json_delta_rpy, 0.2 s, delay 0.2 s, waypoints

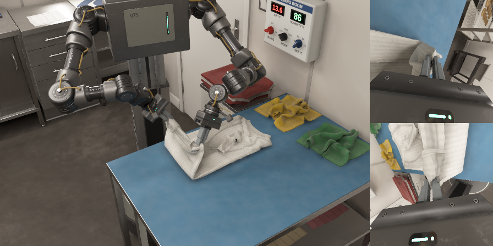R 367 3 983, -12 61 -78, 23 -75 -62, 7. L 570 79 981, 37 -51 -78, 23 -76 61, 7. Base. Camera 1758 -280 1959, -79 20 -58, 27 96 -4

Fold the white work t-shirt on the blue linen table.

{"right": {"position": {"x": -1.1, "y": -30.8, "z": -0.5}, "rotation": {"roll": 0.0, "pitch": 0.0, "yaw": -4.7}, "grip": 0.06}, "left": {"position": {"x": 4.1, "y": -46.7, "z": 0.0}, "rotation": {"roll": 0.0, "pitch": -0.2, "yaw": -4.6}, "grip": 0.07}, "base": {"forward": 0.0, "left": 0.0, "turn_left": 4.2}}
